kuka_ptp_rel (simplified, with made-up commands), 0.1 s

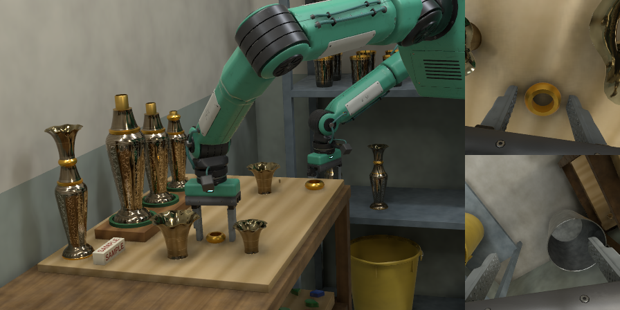R joints 64 26 -105 82 -112 62 -116, 561 -127 746, 0 0 -100, 0 100 0, 110. L joints 45 89 -84 109 74 -54 -35, 370 540 851, 0 0 -100, 88 48 0, 62. Torso joints 740. Base. Camera -692 1599 1394, 67 -71 -24, -74 -67 -6

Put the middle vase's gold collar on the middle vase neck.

L: PTP_REL {A1 -0.01, A2 -0.01, A3 -0.01, A4 -0.04, A5 0.06, A6 0.01, A7 -0.07}
L: GRIP(21.7)
